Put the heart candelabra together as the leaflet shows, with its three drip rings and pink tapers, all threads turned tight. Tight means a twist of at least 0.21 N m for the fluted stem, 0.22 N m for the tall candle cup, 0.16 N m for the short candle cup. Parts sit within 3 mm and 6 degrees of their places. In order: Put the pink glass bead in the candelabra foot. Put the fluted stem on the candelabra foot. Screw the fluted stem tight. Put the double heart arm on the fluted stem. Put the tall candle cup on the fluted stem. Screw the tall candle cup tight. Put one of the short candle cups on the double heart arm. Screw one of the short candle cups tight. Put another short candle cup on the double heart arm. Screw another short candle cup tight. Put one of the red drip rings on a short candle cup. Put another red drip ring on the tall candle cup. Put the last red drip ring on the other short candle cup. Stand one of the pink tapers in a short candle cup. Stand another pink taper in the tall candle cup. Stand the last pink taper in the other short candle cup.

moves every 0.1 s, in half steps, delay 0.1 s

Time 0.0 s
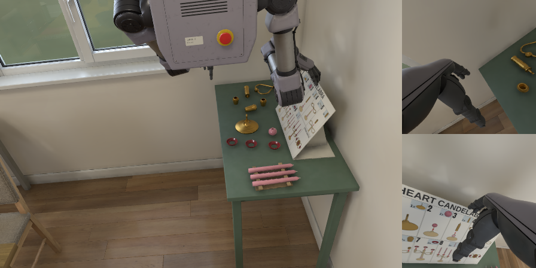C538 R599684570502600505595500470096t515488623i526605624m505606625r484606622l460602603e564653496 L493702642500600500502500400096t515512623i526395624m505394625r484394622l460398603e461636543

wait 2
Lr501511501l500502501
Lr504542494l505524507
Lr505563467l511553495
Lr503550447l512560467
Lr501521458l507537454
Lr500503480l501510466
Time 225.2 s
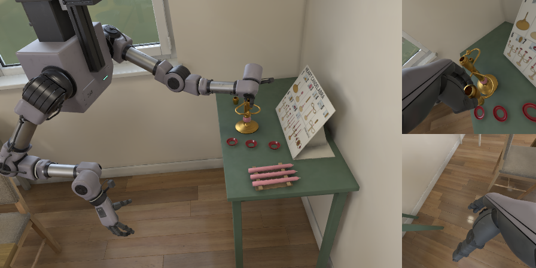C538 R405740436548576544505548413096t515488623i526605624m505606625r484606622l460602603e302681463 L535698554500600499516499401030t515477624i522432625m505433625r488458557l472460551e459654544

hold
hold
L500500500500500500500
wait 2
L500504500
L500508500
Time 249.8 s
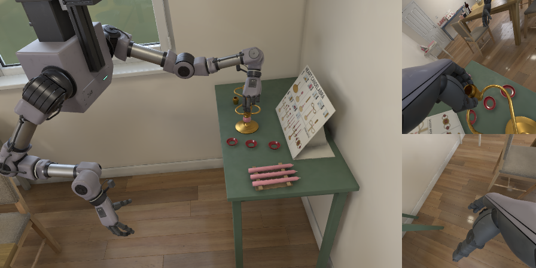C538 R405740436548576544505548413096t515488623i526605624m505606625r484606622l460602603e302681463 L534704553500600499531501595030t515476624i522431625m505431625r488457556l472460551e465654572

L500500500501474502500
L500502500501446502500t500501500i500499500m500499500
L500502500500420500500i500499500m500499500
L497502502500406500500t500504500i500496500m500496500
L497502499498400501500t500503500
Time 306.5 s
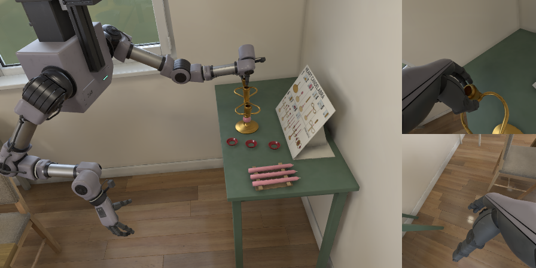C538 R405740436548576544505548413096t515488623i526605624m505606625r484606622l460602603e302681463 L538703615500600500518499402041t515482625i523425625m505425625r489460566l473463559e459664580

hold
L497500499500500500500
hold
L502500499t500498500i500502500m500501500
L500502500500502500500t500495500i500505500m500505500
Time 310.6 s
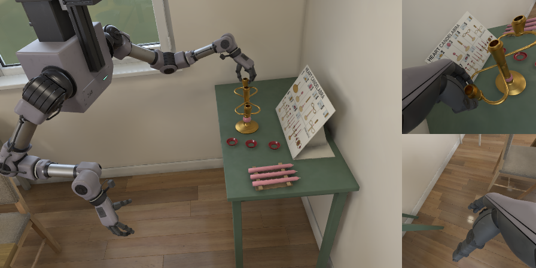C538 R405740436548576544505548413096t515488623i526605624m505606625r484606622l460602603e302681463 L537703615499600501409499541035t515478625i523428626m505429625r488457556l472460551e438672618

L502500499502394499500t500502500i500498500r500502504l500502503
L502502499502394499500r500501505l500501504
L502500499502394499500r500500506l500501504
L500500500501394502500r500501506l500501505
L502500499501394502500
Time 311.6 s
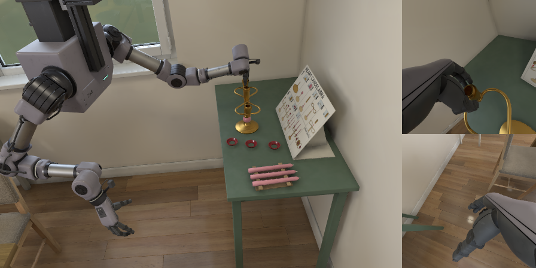C538 R405740436548576544505548413096t515488623i526605624m505606625r484606622l460602603e302681463 L538703615501600499494499400042t514482625i523425626m505425625r489459565l473462559e455670582

L499498498501474502500
hold
L497500499
hold
Lt501498500i500502500m500501500
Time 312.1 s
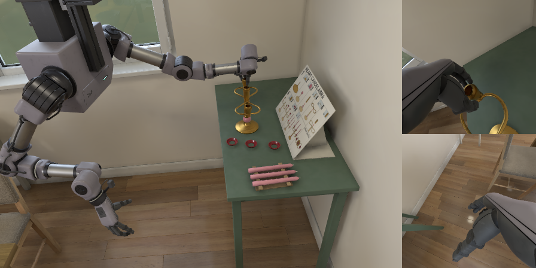C538 R405740436548576544505548413096t515488623i526605624m505606625r484606622l460602603e302681463 L537703615500600500523500403042t514482625i523425626m505425625r489459565l473462559e462660578

L500500500501502502500t501494500i499505500m500505500
L500500500501504502500i499506500
L500500500500506500500t500495500i499506500m500505500
L500500500500508500500t499500500i499506500m500505500
L500502500500512500500i500501500m500505500
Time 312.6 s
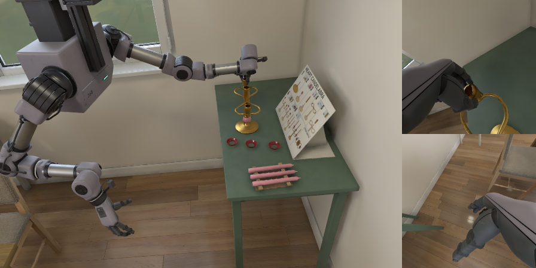C538 R405740436548576544505548413096t515488623i526605624m505606625r484606622l460602603e302681463 L538703615500600500520500402033t515477625i523430626m505430625r489459565l473462559e462661579

L499502498500518500500t500495499i500503499m500501499
L499502498500532500500t501490498i500505499m500501499r500500499l500500499
L502500499500546500500t501486497i499507498m500503498r500500497l500500497
L500500500500568500500t501491498i499506498m500503499
L500500500500586500500i499507498r500500497l500500498
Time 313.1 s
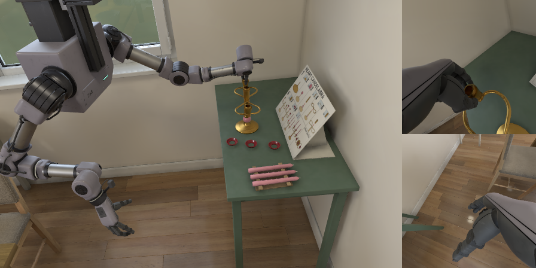C538 R405740436548576544505548413096t515488623i526605624m505606625r484606622l460602603e302681463 L537703615499600500496500400030t515476624i522430626m505432625r489459564l473462558e456669581

L500500500500594500500r500500497l500500498
L501500502497596499500t501490498i499508499m500504499l500500498
L502500499497598499500t501489498r500500497l500500498
L502500499498596501500l500499498
L500500500498598501500i499508498r500499497l500499498
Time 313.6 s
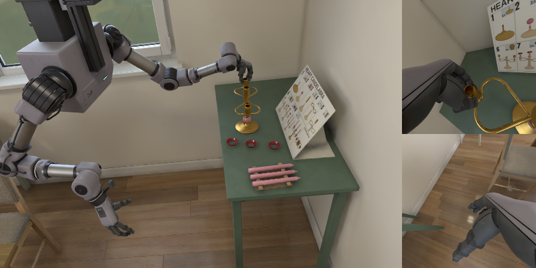C538 R405740436548575545505548413096t515488623i526605624m505606625r484606622l460602603e302681463 L537703615500600501422500437030t515476624i522431626m505432625r489459560l473462554e441681596

L500500500497596499500l500499498
L500500500497596499500
L500500500498598501500r500499499l500499499
L500500500498598501500
L500500500497596502500
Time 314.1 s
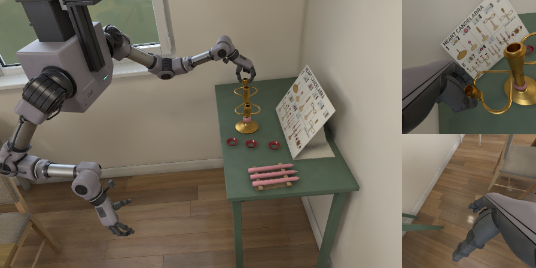C538 R405740436548575545505549413096t515488623i526605624m505606625r484606622l460602603e302681463 L538703615500600502402499521030t515476624i522431626m505432625r488458557l472461552e436675616

L500500500497596502500
L500500500498592501500
L499500498497562499500
L499498498500524500500
hold
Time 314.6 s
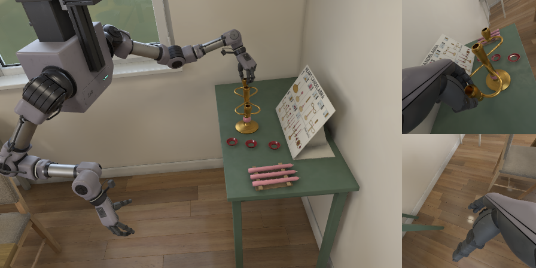C538 R405740436548575544505548413096t515488623i526605624m505606625r484606622l460602603e302681463 L538703615500600500446500584030t515477625i522431626m505433625r488458556l472460552e451661614

L500500500500500500500
hold
hold
L500500500500498500500t502490498i499506499m500503499
L500500500500494500500t501496500i500502500m500501500
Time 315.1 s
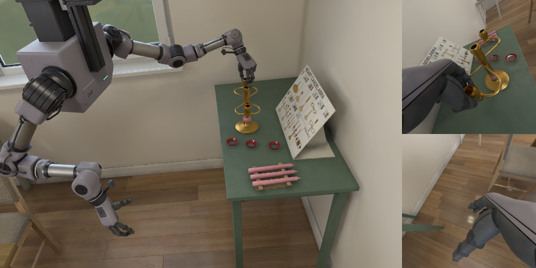C538 R405740436548576544505548413096t515488623i526605624m505606625r484606622l460602603e302681463 L538703615500600500448500586030t515476624i522431626m505433625r488458556l472460552e451660613

L499500498500488500500t500501500i500499500m500499500
L497500499501476502500
L498500501501444502500i500499500m500499500
L499502503502412499500t501500500i500499500m500499500
L497502499501396497500t501502500i500497500m500497500
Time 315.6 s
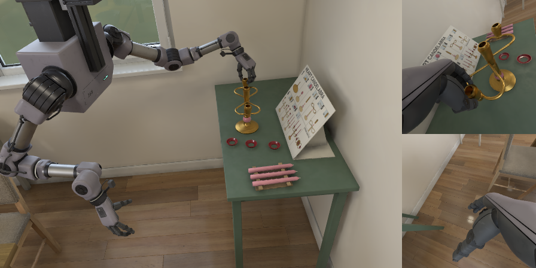C538 R405740436548575545505548413096t515488623i526605624m505606625r484606622l460602603e302681463 L538703615499600501424499565034t514478625i523429626m505431625r488458556l472460552e445665616

L499500498499396498500t500504500i501495500m500494500r500501502l500501502
L502500499499394498500t500503500m500495500r500501505l500501504
L503500498502396499500i500498500m500497500r500501505l500502505
L501500497502394499500r500501506l500501505
L501500497502394499500r500501505l500501504
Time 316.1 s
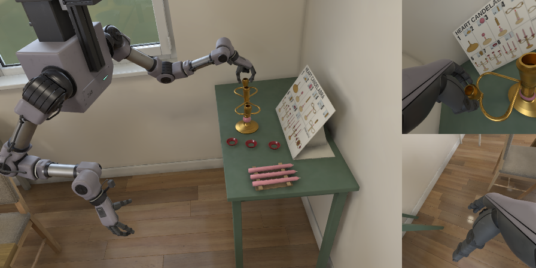C538 R405740436548576544505548413096t515488623i526605624m505606625r484606622l460602603e302681463 L538703615500600499403499474042t515481625i523424626m505425625r488459561l473462556e436679610

L500500500503396501500
L500500500504396502500
L502500499504394502500r500500501
L501500497501394502500
L501500497501398502500
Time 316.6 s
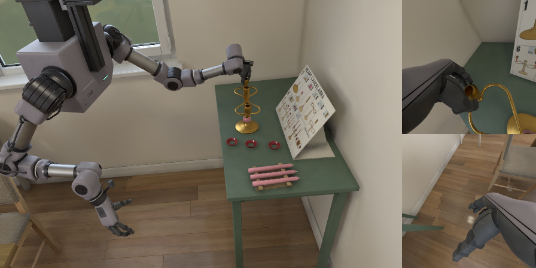C538 R405740436548576544505548413096t515488623i526605624m505606625r484606622l460602603e302681463 L538703615500600499466499406042t515482625i523425626m505425625r489460566l473463559e448677588

L500498500504404502500
L499498498504434502500
hold
hold
hold
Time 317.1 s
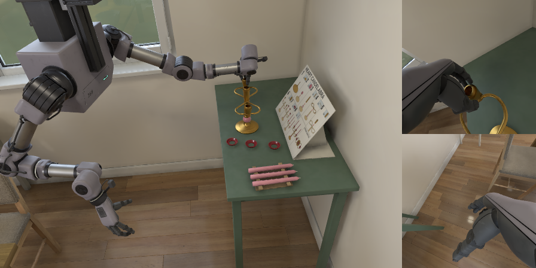C538 R405740436548576544505548413096t515488623i526605624m505606625r484606622l460602603e302681463 L537703615500600501523501403042t515482625i523425626m505425625r489460566l473463559e462660578

L502500499498502501500t500498500i500503500m500501500
L502500499497504499500t500495500i499506500m500505500
L500500500497506499500t500494500i499507500
L498500501500508500500t500495500i499507500m500505500
L500500500500514500500t500495500i500502500m500505500
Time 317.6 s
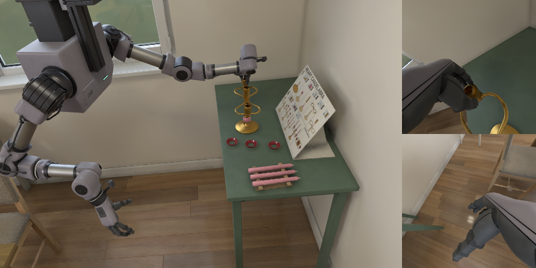C538 R405740436548576545505548413096t515488623i526605624m505606625r484606622l460602603e302681463 L538703615500600499519499402033t515477625i523430626m505429625r489460566l473463559e461661579

L500500500500520500500t500500499i500502499m500505500
L500502500500532500500t500497499i500506498m500501499
L500502500500548500500t500492498i499508498m500502498r500500499l500500499
L500500500500568500500t501489498i499508499m500502499r500500497l500500497
L500500500499586498500m500503499
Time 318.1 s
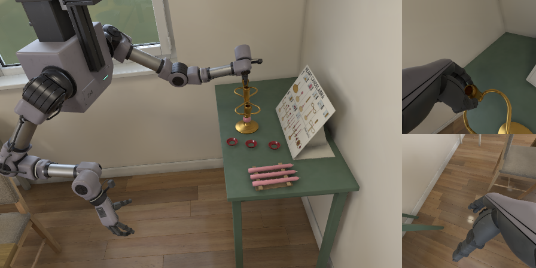C538 R405740436548576545505548413096t515488623i526605624m505606625r484606622l460602603e302681463 L537703615500600500488500401031t515477624i522431626m505432625r489460565l473463559e456669582

L500500500499596498500r500500497l500500497
L500500500500596500500t501490498i499509498r500500497l500500498
L500500500500598500500t501488498m500504499l500500498
L500500500497598499500t501487498i499510498r500500497l500499498
L500500500497594499500l500499498
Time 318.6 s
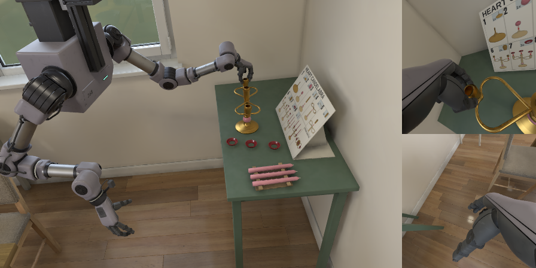C538 R405740436548575545505548413096t515488623i526605624m505606625r484606622l460602603e302681463 L537703615500600501416500446030t515476624i522431626m505432625r489460561l473463554e440681597

L500500500497596499500r500499497l500499498
L500500500497596499500t501487497l500499498
L500502500498596501500
L500502500498596501500r500499498l500499499
L500500500496598501500
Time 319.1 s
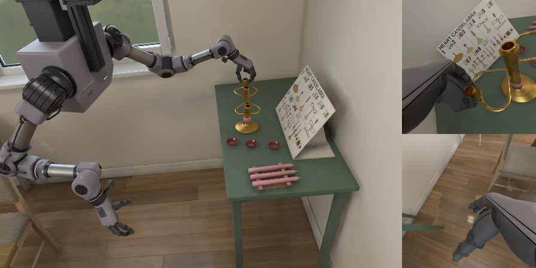C538 R405740436548575545505548413096t515488623i526605624m505606625r484606622l460602603e302681463 L538703615500600501405499532030t514476625i522431626m505432625r488459557l472461552e436675616

L498500501497596499500
L500500500498590501500
L500500500498558501500
L499500498500522500500
hold
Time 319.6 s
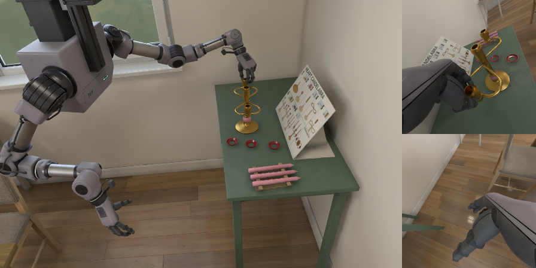C538 R405740436548575544505548413096t515488623i526605624m505606625r484606622l460602603e302681463 L538703615500600499448501585030t515476625i522432626m505432625r488458556l472460551e451660614

L500500500500500500500
hold
hold
L500500500500498500500t502490498i499507498m500503499r500499500
L500500500500494500500t501497500i500502500m500501500
L500500500500488500500t500501500i500499500m500499500r500501500
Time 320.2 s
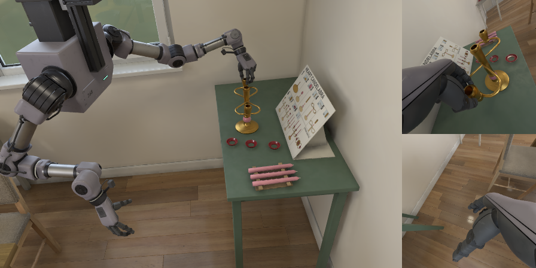C538 R405740436548576544505548413096t515488623i526605624m505606625r484606622l460602603e302681463 L538703615500600499448501585030t514477625i522432626m505432625r488458556l472460551e451660614

L498500501500476500500r500501500
L498500501501442502500i500499500m500499500
L498502501501412502500t501500500i500499500m500499500
L499502498500400500500t500503500i500497500m500497500
L499502498502396499500t500505500i501493499m500493500r500501503l500501502
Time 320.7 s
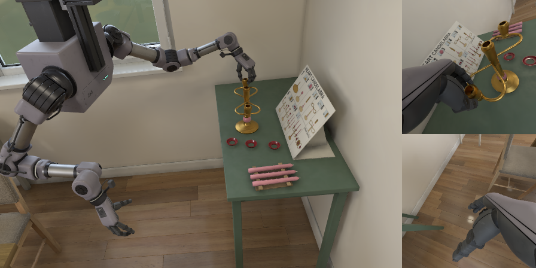C538 R405740436548576545505548413096t515488623i526605624m505606625r484606622l460602603e302681463 L537703615499600500418499557034t514478625i523429627m505430625r488458556l472460551e441669618

L502500499502394499500t500503500r500501505l500501504
L502500499502394499500i500497499m500497500r500502506l501502505
L502500499500396500500i500501500m500501500r500501506l500501505
L502500499500396500500t501499500i500502500r500500505l500501504
L500500500503394501500m500501500
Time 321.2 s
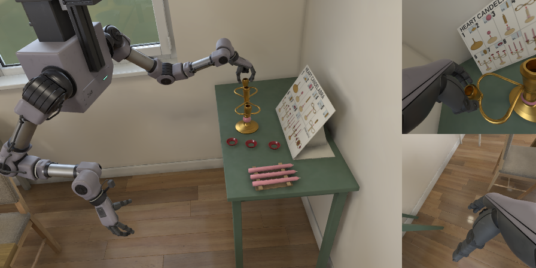C538 R405740436548576544505548413096t515488623i526605624m505606625r484606622l460602603e302681463 L537703615500600498406499465043t514482625i523424626m505424625r489460562l473462557e437680606

L501500497504394502500r500500502
L501500497502396503500l500500501
L502500499502394503500
L502500499502398503500
L499498498502402503500
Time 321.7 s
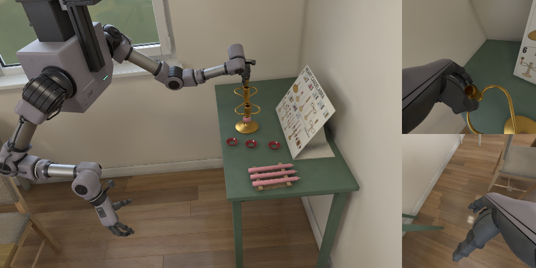C538 R405740436548576544505548413096t515488623i526605624m505606625r484606622l460602603e302681463 L538703615501600498475499403041t515481625i523425626m505425625r489460566l473463559e451674585

L498498497502436503500
hold
L497500499501496502500
hold
hold
